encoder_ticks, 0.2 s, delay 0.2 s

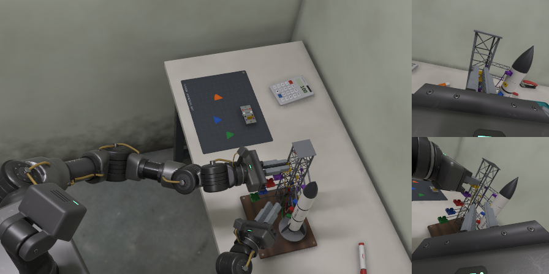R joints 61 23 -98 100 45 -42 -172, 662 -11 234, 91 43 0, 32 -68 66, 19. L joints 46 18 -56 90 17 -37 -142, 755 75 260, 96 -29 -5, -29 -96 0, 9. Torso joints 762. Base. Camera 82 -436 1553, 34 45 -83, 85 -52 6
2744,2304,930,3185,2566,1568,88,19,2575,2252,1414,3066,2241,1631,436,9,762,0,0,2048

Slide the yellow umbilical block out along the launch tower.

2744,2304,930,3186,2566,1567,87,19,2587,2260,1424,3096,2195,1594,454,8,762,0,0,2048
